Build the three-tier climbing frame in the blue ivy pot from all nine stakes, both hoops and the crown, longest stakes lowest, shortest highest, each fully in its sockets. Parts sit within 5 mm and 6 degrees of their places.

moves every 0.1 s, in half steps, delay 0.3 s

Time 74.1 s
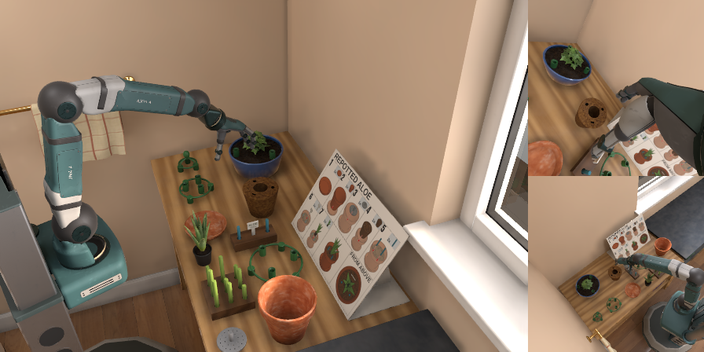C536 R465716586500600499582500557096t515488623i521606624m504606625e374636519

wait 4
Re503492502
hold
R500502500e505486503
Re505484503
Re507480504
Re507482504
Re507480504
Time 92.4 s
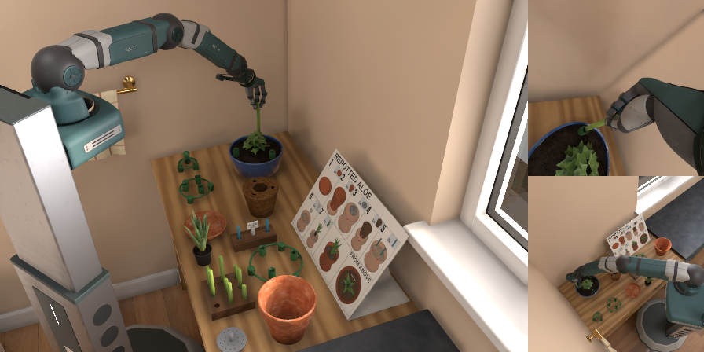C536 R481730682505600500554498584003t516536625i521553625m504556626e424626598

R500536500
R500524500
R500510500
hold
hold
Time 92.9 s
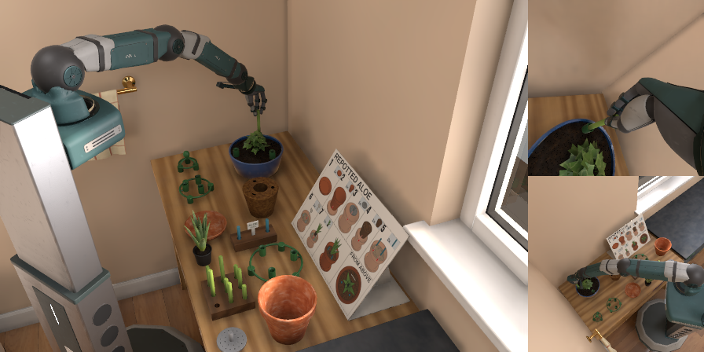C536 R481738682505600499553498585003t516536625i521553625m504556626e423634598

hold
R500498500t499503499m500498499
R500494500t500501500m500499500
R500488500t500499500i500501500m500501500
R500480500t500497500i500504500m500503500
R500466497t500495500i500506500m500505500
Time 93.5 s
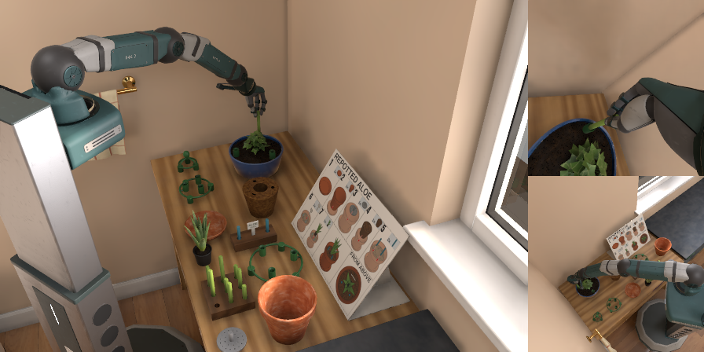C536 R481738682506600499553498584003t516536625i521553625m504557626e423635597

R500456487500502500500t500490499i500512500m500510499
R494466463500504500500t500493500m500508500
R489482435500506500500m500505500
R486494410498508501500
R484498395498510501500
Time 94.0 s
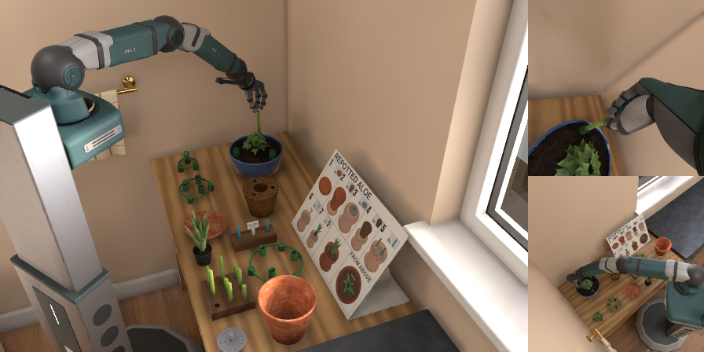C536 R481731681506600500554497584014t516531625i521559625m504562626e424625598

R483500388500512503500m501499500
R483500388500512503500
R485500390498512501500
R485502387498512501500
R485502387498514501500
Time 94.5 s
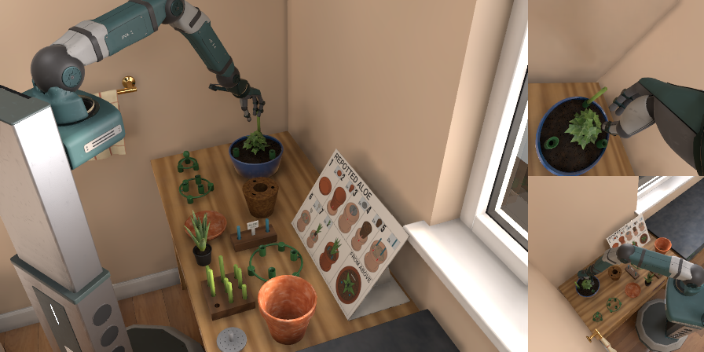C536 R477729657505600500560497580025t516527625i521566625m504567626e428604594

R485502387500516503500
R486502388500516503500
R486502388498516501500
R486500388498518501500
R485502387498518501500
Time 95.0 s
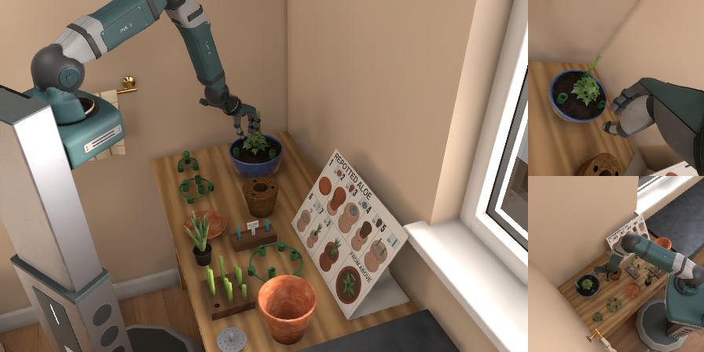C536 R473729628504600500570497572024t516527625i521566625m505566626e432593585

R485500387498520501500
R485500387500522503500
R486502385500524503500
R486502385498524501500
R486500385500526500500
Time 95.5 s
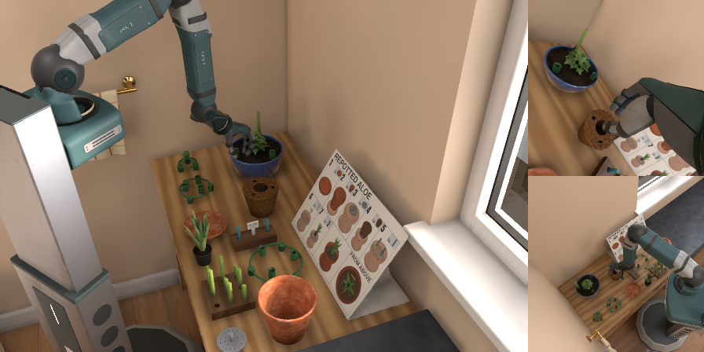C536 R468729598503600499581498559024t516527625i521566625m505566626e439589574

R485500387500528500500
R485502387498530501500
R485502384498532501500
R485500384500534500500
R485500384500534500500
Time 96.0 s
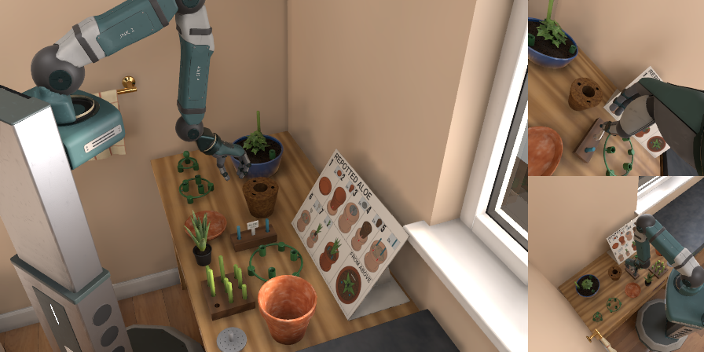C536 R464729569502600499592498538024t516527625i521566625m505566626e447589558

R485500384498536501500
R483502385498538501500
R483512388500538500500
R486526391500536500500
R489554407500532500500
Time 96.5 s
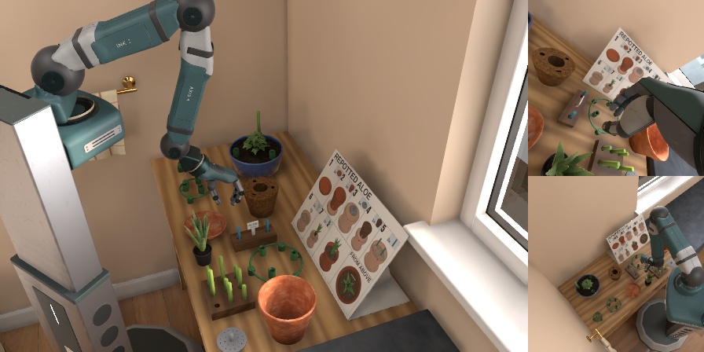C536 R460729539501600499600499508024t516527625i521566625m505566626e454591535

R489576428500524500500
R495576457498514501500
R497560479
R498534491
hold
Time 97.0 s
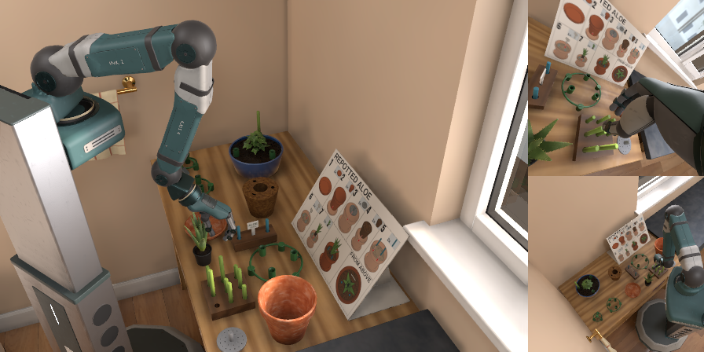C536 R457740515500600500597500478024t516527625i521566625m505566626e455603511

hold
hold
hold
R501516502t500506500i500496501m500494500
R503534500
R502540499t499506500i500495500m500494500
